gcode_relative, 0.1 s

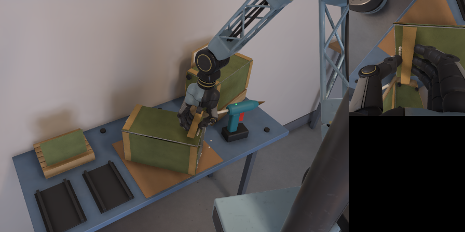R 588 169 210, 5 11 -99, 43 89 12, 22, tips 0 -23 175, 30 23 177, 0 23 178, -30 22 178. Base. Camera -243 426 986, 74 -16 -65, -19 -98 3

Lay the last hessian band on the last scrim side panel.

G91 G1 X-2.9 Y-6.7 Z-8.2 A0.0 B0.0 C0.5 S7.1
